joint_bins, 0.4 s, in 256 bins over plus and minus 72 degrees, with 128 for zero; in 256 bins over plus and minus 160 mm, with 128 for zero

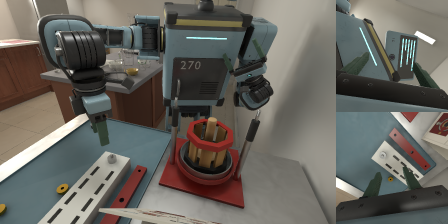R joints 112 56 -99 92 95 -89 -87, 496 -357 1066, 0 0 -100, 85 53 0, 54. L joints -1 12 -10 141 -32 62 -136, 193 113 1234, -18 -58 79, 57 59 56, 110. Torso joints 501. Base. Camera 850 -213 1337, -86 7 -50, 7 100 3

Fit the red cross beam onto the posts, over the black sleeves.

119 129 124 118 125 138 91 124 128 128 128 127 128 128 128 255 129 128 128 128
